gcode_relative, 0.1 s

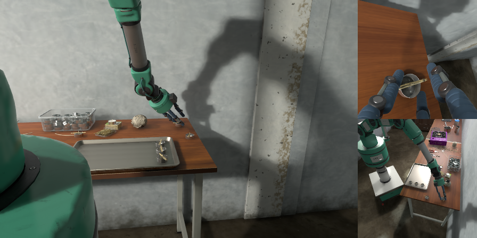R 968 426 38, 73 -8 -68, 68 -7 73, 45. Camera 29 -283 385, 76 58 -28, 61 -80 1

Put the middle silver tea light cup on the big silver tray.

G91 G1 X-6.2 Y-0.6 Z12.4 A0.0 B0.0 C0.8 S45.0
